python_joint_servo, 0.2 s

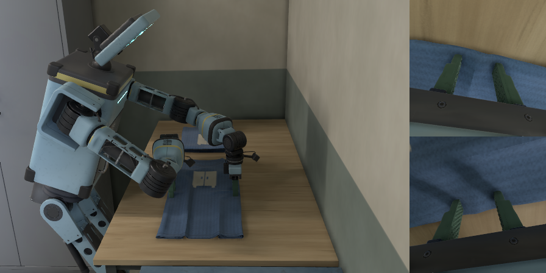R joints 77 21 -89 116 58 -94 94, 320 -36 16, 0 -1 -100, 0 -100 1, 47. L joints 91 -7 -87 42 74 -79 -130, 572 -32 17, 1 -1 -100, 0 -100 1, 46. Torso joints 456. Base. Camera 529 -1630 831, -4 94 -34, 100 3 -3
right.servo_j([1.350, 0.368, -1.548, 2.031, 1.011, -1.644, 1.640])
right.gripper.move(0.047)
left.servo_j([1.596, -0.119, -1.521, 0.737, 1.287, -1.375, -2.268])
left.gripper.move(0.046)
torso.move(0.456)
base.move(0.000, 0.000, 0.000)

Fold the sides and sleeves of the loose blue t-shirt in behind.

right.servo_j([1.350, 0.352, -1.552, 2.014, 1.011, -1.648, 1.642])
right.gripper.move(0.043)
left.servo_j([1.592, -0.123, -1.520, 0.717, 1.290, -1.377, -2.284])
left.gripper.move(0.043)
